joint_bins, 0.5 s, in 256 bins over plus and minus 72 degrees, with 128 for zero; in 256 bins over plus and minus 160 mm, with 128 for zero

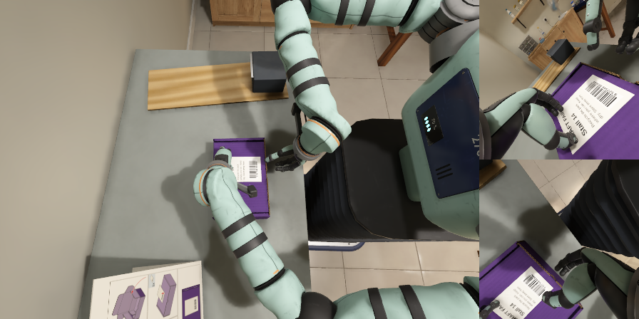R joints 83 35 -88 126 87 -94 -42, 357 -27 926, 77 10 -63, -63 2 -78, 40, tips 13 13 104, 18 66 105, 3 66 105. L joints 62 27 -58 78 101 -69 -17, 488 -22 887, 1 0 -100, -5 100 -1, 42, tips 12 -12 104, 18 -66 105, 3 -67 105. Torso joints 285. Base. Camera 445 182 1533, 1 -33 -94, -100 -3 0

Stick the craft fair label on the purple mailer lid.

128 128 128 128 128 128 128 128 128 128 128 128 128 128 128 128 128 128 128 128 128 128 128 128 137 129 128 129 128 128 128 128 128 128 128 128 128 128
